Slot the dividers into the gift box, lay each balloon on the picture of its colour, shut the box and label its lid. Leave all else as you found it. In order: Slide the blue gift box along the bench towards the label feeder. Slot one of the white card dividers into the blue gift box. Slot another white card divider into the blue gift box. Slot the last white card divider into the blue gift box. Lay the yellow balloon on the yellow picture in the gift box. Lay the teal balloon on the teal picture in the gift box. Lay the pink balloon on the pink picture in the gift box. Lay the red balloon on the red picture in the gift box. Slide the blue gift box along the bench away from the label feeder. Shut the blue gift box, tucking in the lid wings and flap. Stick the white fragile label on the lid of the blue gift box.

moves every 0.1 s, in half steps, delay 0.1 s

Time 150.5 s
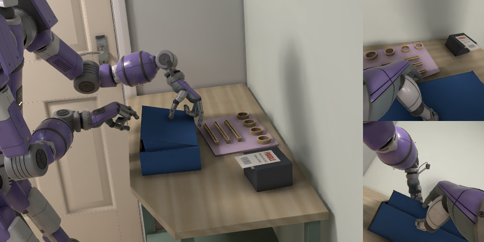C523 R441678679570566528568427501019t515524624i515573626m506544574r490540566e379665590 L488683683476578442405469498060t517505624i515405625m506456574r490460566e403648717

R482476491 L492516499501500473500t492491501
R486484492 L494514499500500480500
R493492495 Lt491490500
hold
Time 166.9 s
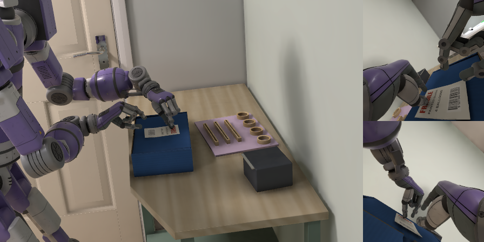C523 R452673666586550506550413503009t514530624i516564625m507543574r490540566e391662587 L475679670532586459454551572009t506474626i516444625m506456574r490460566e379656717

R517476422500494500500e517486412 L438484495t507490500e442500506
R526484416500490500500 L430500496t508480498
R534488415500488500500 L438510497t507480497
R537490412500488500500 L457526497t504488498
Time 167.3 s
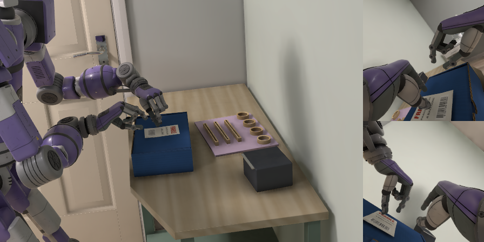C523 R454668651586550509550414505009t514530624i516564625m507543574r490540566e394660569 L464676669532586460454551572009t511474627i516444625m506456574r490460566e369656719

R537488412500488500500e515454400 L479538498
R537488412500486500500e513446400 L494536499
R537488412500486500500e506442406 L500526500
R536490414500488500500e499442413 L500512500
